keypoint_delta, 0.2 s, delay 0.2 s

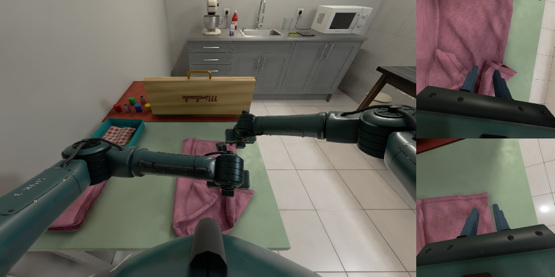R 121 496 502, 0 87 50, 100 0 0, 31. L 63 474 286, 9 91 40, 99 -7 -9, 33. Base. Head 0 43. Camera 1349, 0 68 73, 100 0 0

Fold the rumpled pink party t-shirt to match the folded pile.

R500500500 L504504500502500500502500500 B500500500
